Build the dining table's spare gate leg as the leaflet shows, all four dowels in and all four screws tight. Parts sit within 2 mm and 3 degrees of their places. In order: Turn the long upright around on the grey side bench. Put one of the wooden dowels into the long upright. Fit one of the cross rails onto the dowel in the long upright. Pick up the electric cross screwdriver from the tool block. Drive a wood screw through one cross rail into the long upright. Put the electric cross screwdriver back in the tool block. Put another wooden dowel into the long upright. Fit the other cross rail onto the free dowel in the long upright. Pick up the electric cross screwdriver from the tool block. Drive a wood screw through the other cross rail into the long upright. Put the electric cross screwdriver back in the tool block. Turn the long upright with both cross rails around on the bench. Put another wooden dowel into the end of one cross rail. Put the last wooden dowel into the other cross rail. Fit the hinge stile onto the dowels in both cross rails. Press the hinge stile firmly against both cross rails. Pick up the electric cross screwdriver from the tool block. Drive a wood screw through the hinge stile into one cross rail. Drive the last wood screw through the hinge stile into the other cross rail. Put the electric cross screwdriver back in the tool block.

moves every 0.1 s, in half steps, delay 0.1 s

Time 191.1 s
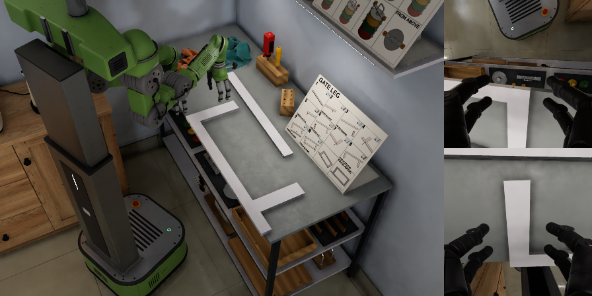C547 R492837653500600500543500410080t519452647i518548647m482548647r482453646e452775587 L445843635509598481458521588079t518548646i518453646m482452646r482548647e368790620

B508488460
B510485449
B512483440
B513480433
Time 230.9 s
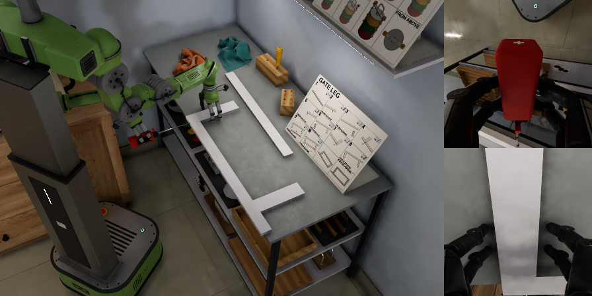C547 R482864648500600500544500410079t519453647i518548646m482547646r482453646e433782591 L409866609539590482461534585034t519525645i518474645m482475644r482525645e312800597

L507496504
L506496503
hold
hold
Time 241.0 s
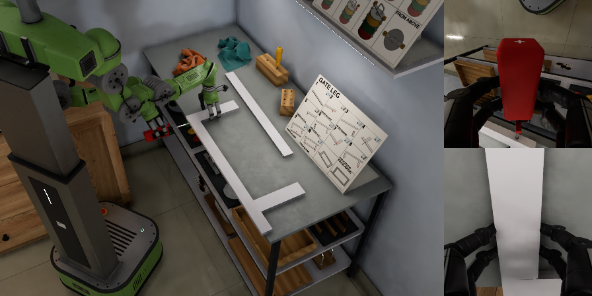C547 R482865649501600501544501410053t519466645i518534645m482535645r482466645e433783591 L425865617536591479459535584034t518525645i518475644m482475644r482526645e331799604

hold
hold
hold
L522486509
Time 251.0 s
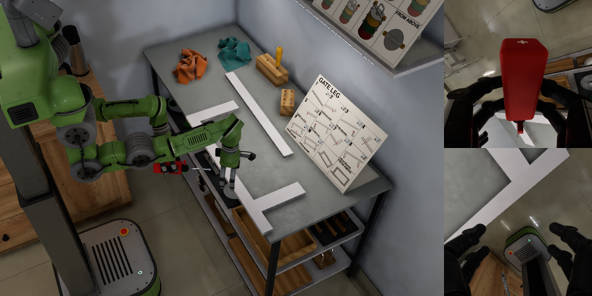C547 R503827521500600500481500402088t519448646i518552646m482552646r482448646e428772502 L453831538524588459497543590034t520527645i518477643m482478643r482528645e363789578

R495506521500472500500r500505500 L587482564480450505500
R495510532500456500500t500499500i500498500m500498500r500502500 L578482569479450504500
R496512539500446500500t500512500i500479499m500479499r500521499 L567480574479450504500
R494516544500440500500t500498500i500499500m500498500r500502500 L550480582477450502500
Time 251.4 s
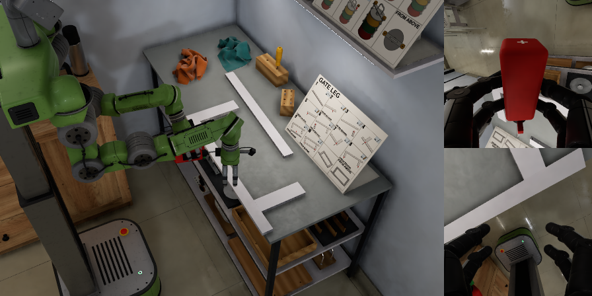C547 R503830527500600500510500400074t519454647i518544646m482544646r482455647e429774505 L470828552536582456465555575034t520527645i518477643m482478643r482528645e371788581

R493516545501438499500t500506500i500490500m500490500r500511500 L537478589477450502500
R491514546501438499500t500495500i500509500m500509500r500492500 L528480594476450503500
R491516546500438500500 L526480596476450503500
R493516548500438500500i500507500m500507500 L524482596476452501500
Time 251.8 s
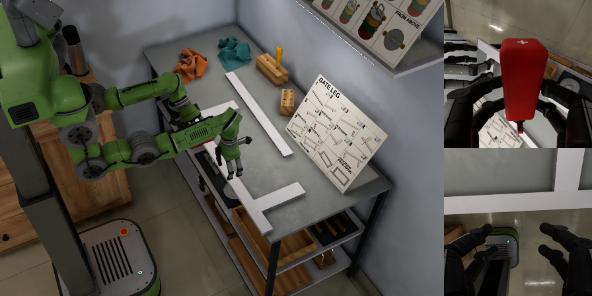C547 R501834537500600499553500415072t519455647i518543646m482543646r482457647e430776509 L478824571549576457441565547034t520527645i518477643m482478643r482528645e372787585

R493516548501438499500e508518520 L521482596476452501500e498498513
R493516545501438499500e502512511 L514482597475452499500e494502520
R490516545501438499500 L507480598475452499500
R490512545500438500500 L505480599473452498500
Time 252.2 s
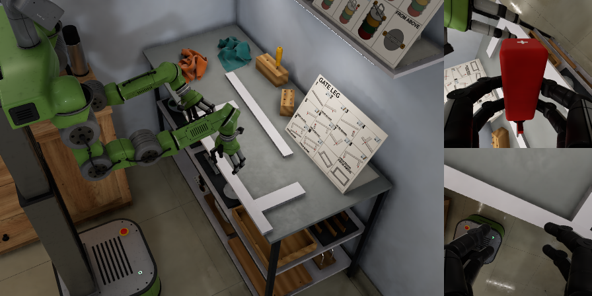C547 R500838547500600500585500447076t519454647i518545646m482545646r482454646e431779513 L482820592563568463430571512034t520527645i518477643m482478643r482528645e370787590

R489514543501440501500 L505480599473452498500
R490516542501442501500 L502480599473452498500
R490516542501442499500 L499478599472452496500
R489514543501440499500 L494476596470454495500
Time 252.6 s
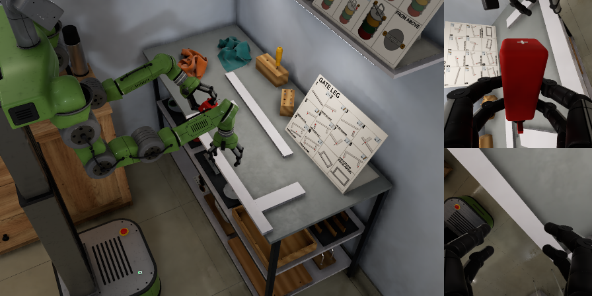C547 R498841556500600500599500488076t519454647i518545646m482545646r482454646e432780517 L483816614575561474434570473034t520527645i518477643m482478643r482528645e368787593

R489514541501442499500 L488474596472454493500
R487514539501444499500 L487472594473454492500
R489512538501446499500 L487474594472454491500
R489510532500454500500 L484474594471456489500
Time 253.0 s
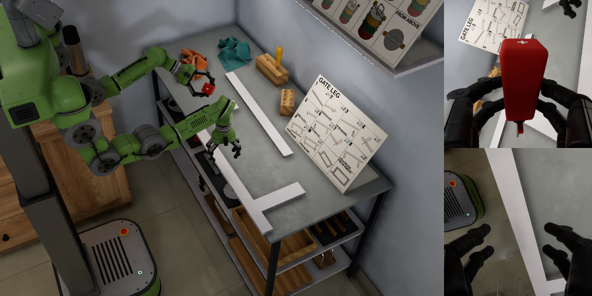C547 R497844564500600500597500524076t519454647i518545646m482545646r482454646e432781520 L482812632583553486449565443034t520527645i518477643m482478643r482528645e367787595

R492508524500466500500 L481476594471456489500
R494504511500482500500 L477476590472456488500
L473476588472454485500
R497498497 L470476588471454483500t498453471i500556455
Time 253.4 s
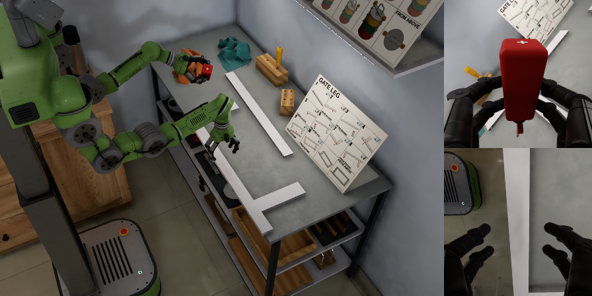C547 R495846569500600499590500544076t519454647i518545646m482545646r482454646e432782523 L478807652589545503477553418034t520527645i518477643m482478643r482528645e365787598

R497498497501500499500 L469476587471456483500
Re504512502 L467478585472456482500
L465482585474456481500
L459486582475458479500
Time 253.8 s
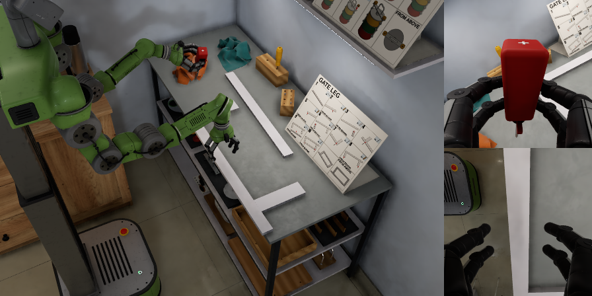C547 R495846569500600500590500544076t519454647i518545646m482545646r482454646e432783523 L470803674590535526515532406034t518527645i518477643m482477643r482528645e363786600

L456486579475458477500
L455488575477458475500
L457490571478460477500
L464492558482468481500
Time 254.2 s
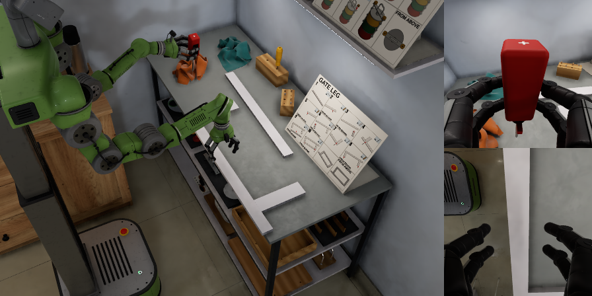C547 R495846569500600500590500544076t519454647i518545646m482545646r482454646e432783523 L462801690586528544542513410034t517527645i518477643m482477643r482528645e361787601

L473492544486474485500
L486494524
L496494504497494497500
hold
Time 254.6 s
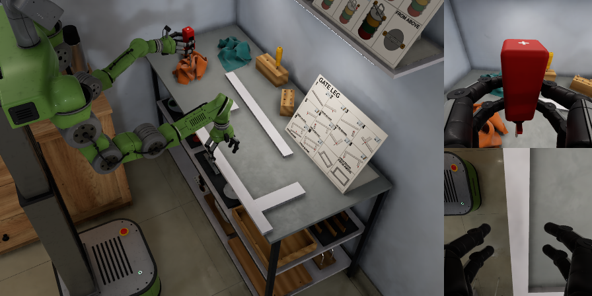C547 R495846569500600500590500544076t519454647i518545646m482545646r482454646e432783523 L458800699581525554555501417034t517527645i518477643m482477643r482528645e361786602

hold
hold
hold
R500500497
R500500494 L500496494
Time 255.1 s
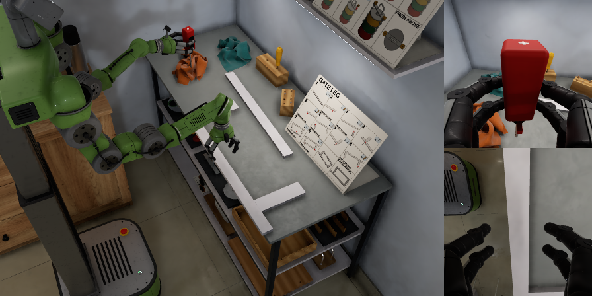C547 R495846569500600500590500544076t519454647i518545646m482545646r482454646e432783523 L458800698580525554556500417034t517527645i518477643m482477643r482528645e361785602

R500498494
Lt501452472i500556456m500556454r500439455
hold
hold
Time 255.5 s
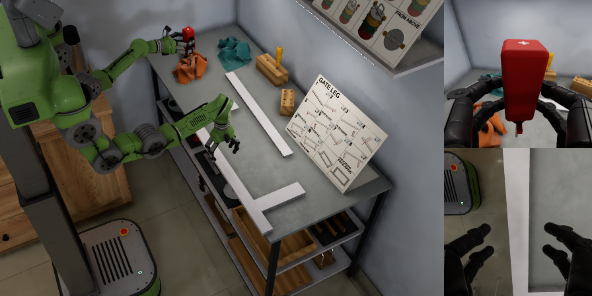C547 R496846568500600500590500544076t519454647i518545646m482545646r482454646e432783523 L458800698580525554556500417034t518527645i518477643m482477643r482528645e361785602

R499516499t500505500i500495500m500495500r500505500
R497536500
R497552500501498501500t500505500i500495500m500495500r500505500
R499556501t500506500i500491500m500491500r500509500
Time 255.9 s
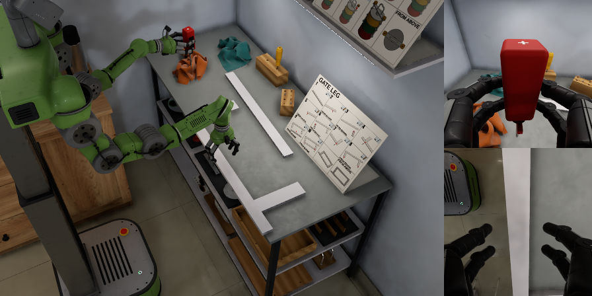C547 R495851569500600500590500544068t519458647i518542646m482542646r482458646e433784524 L458800698580525554556500417034t518527645i518477643m482477643r482528645e361785602

R500554500t500519497i500472495m500472495r500528495
R499548499t499500500i500501500m500501500r500499500
R497536497m500508501r500492501
R497524497t500490501i500515502
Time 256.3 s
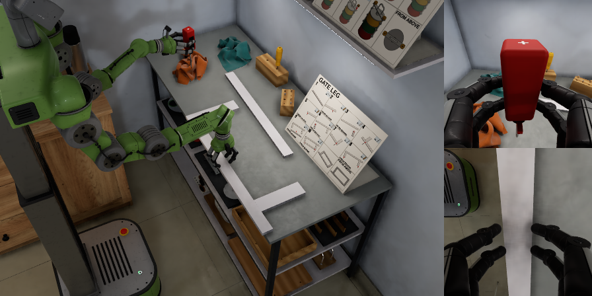C547 R496862569499600500589501545046t518467646i518529646m482529646r482471646e434787524 L458800698580525554556500417034t518527645i518477643m482477643r482528645e361785601

R497512497
hold
hold
Rt500503500i500497500m500497500r500503500
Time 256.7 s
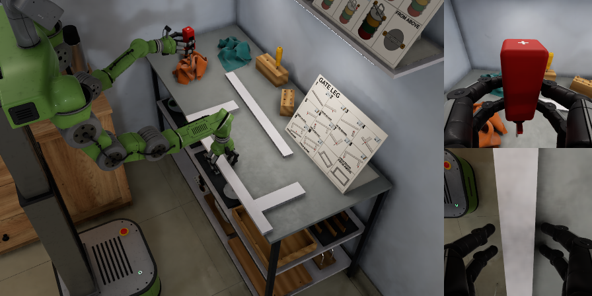C547 R496865569500600500589500545064t519460646i518540647m482540647r482460647e434787524 L458800698580525554556500417034t518527645i518477643m482477643r482528645e361785601

Rt500508500i500491500m500491500r500509500
Rt500512500i500488500m500488500r500512500
Rt500512500i500488500m500488500r500512500
Rt500506499i500491498m500490498r500510498
Rt500523492i500466487m500467487r500533487
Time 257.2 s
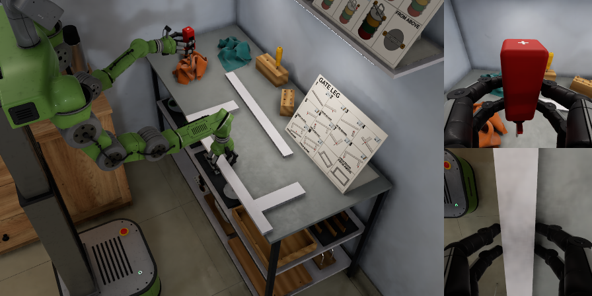C547 R496865569500600500589500545043t519471647i518530647m482530647r482471647e434787524 L458800698580525554556500417034t518527645i518477643m482477643r482528645e361785602

Rt500540478i500445465m500445465r500554465
Rt500548468i500438449m500438449r500561449
Rt500547469i500439450m500439451r500561451
Rr500560452
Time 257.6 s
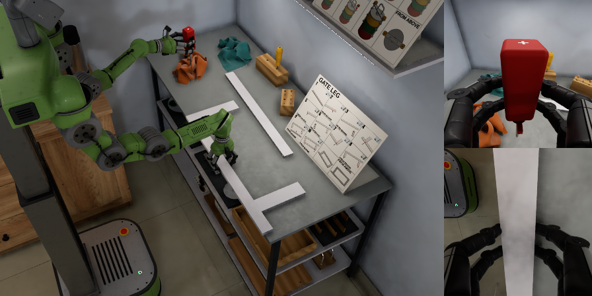C547 R496865569500600501589500545038t519474645i518528645m482528645r482474645e434787524 L458800698580525554556500417034t518527645i518477643m482477643r482528645e361785601

Rt499546471i500439451
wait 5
R499492499
hold
hold
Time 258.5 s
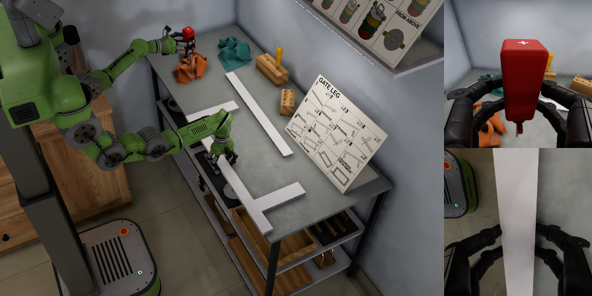C547 R496865569500600501590500544038t518474645i518528645m482528645r482474645e434787524 L458800698580525554556500417034t518527645i518477643m482477643r482528645e361785601

hold
R497480497
R497462497
R500444497e499490501
R500432500t501546471r500559454e500486500
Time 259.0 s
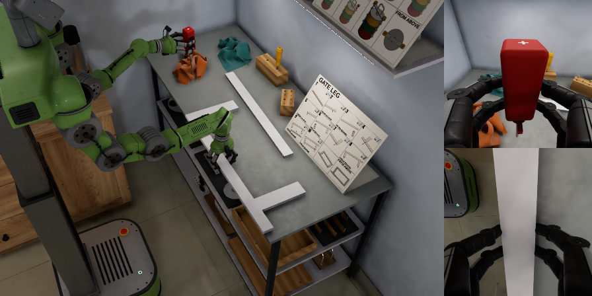C547 R495860569499600500589501545038t517474645i518528645m482528645r482474645e433786524 L458800698580525554556500417034t518527645i518477643m482477643r482528645e361785601

R499422499e501484501
R499420499
R500422497
R496428496
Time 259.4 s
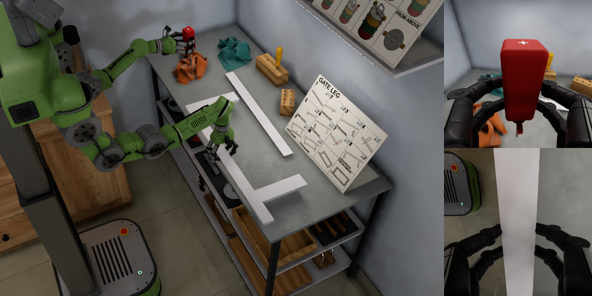C547 R495847569499600500589501545038t518474644i518528645m482528645r482474645e433784524 L458800698580525554556501417034t518527645i518477643m482477643r482528645e361785601

R485436492
R469446488 Li499556455m500556453
R448464480
R430478475
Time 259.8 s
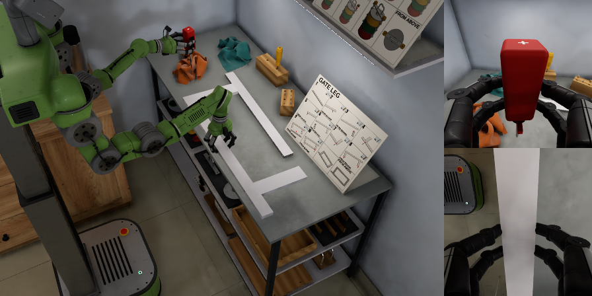C547 R493835568499600500589501545038t518474644i518528645m482528645r482474645e430780522 L458800698580525554556500417034t518527645i518477643m482477643r482528645e361785601

R416490469
R412492467
R411496466
R412496467e434516458
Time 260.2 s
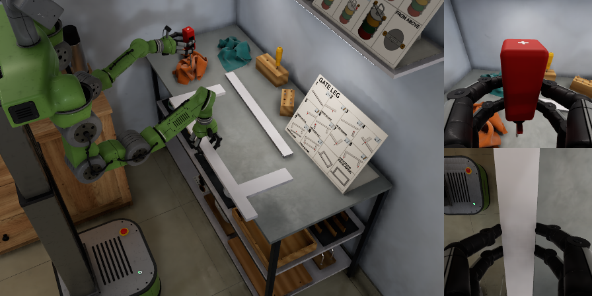C547 R475833561500600501589500545038t518474644i518528645m482528645r482474645e413784512 L458800698580525554556500417034t518527645i518477643m482477643r482528645e361785602

R413496469500498500500e436516458
R418496470500494500500
R433496475500480500500
R453498481500466500500
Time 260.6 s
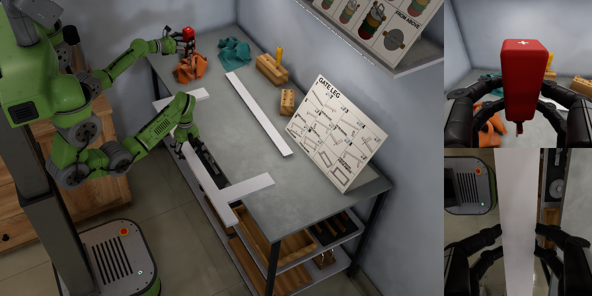C547 R458833555500600500588500548038t519474644i518528645m482528645r482474645e401787503 L458800698580525554556500417034t518527645i518477643m482477643r482528645e361785602

R473496489500450500500t500545473i500438450m500439451
R487496495500436500500
R496496498500430500500
R497496497500428500500
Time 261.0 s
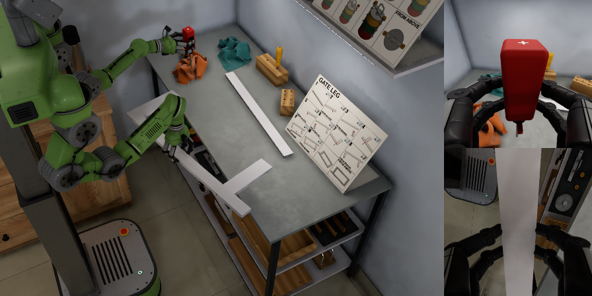C547 R453833554499600500568501573038t519474644i518528645m482528645r482474645e399788502 L458800698580525554556500417034t518527645i518477643m482477643r482528645e361785602

R497494497501430499500
R497496497504430499500
R499494499504430499500
R499494499501428499500
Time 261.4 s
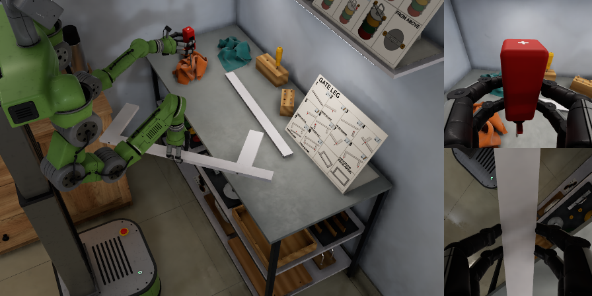C547 R453833554499600499517501599038t519474644i518528645m482528645r482474645e399791502 L458800698580525554556500417034t518527645i518477643m482477643r482528645e361785602

R499496499501428499500e503504503
R499496499503430500500
R497494497503430500500e499496499 Le501502501
R497494497503430500500
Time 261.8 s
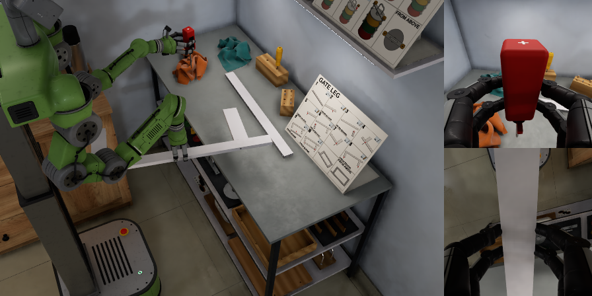C547 R453833554500600499465501594038t519474644i518528645m482528645r482474645e399792502 L458800698580525554556500417034t518527645i518477643m482477643r482528645e361785602

R497496497503430500500
R499496496503430500500
R500494497503430500500
R500496497501430501500
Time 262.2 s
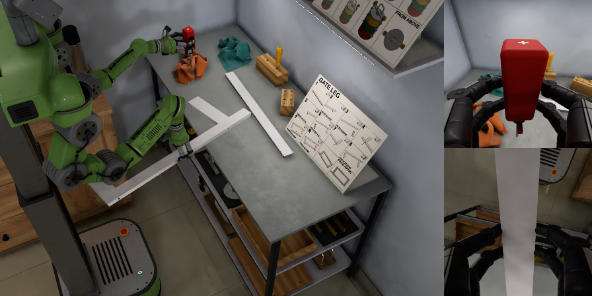C547 R453833554501600500424501564038t519474644i518528645m482528645r482474645e399793502 L458800698580525554556500417034t518527645i518477643m482477643r482528645e361785602

R499496499501430501500
R497496497501428501500
R497496497501428501500
R497494497501430501500
